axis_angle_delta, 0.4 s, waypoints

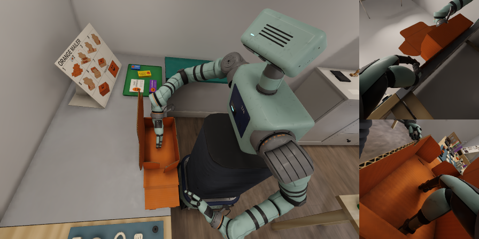R 425 -28 772, 1 3 -100, -1 100 3, 81, tips 12 -11 103, 18 86 105, 3 90 104. L 293 259 726, 68 -44 -59, -49 33 -81, 0, tips 27 -66 79, 24 -92 102, 5 -33 53. Base. Camera 454 410 1486, -16 -61 -78, -99 7 14

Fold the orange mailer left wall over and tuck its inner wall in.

right position: 0.0 -0.1 -0.8; rotation: -0.93 0.36 0.07 1.0; gripper: 7.2; thumb: 0.0 0.5 0.2; index: 0.0 0.1 0.0; middle: 0.0 -0.2 0.1
left position: 2.3 -0.3 -2.5; rotation: -0.45 -0.68 0.58 9.9; thumb: 0.1 0.0 0.1; index: 0.0 0.0 0.0; middle: 0.0 0.0 0.0
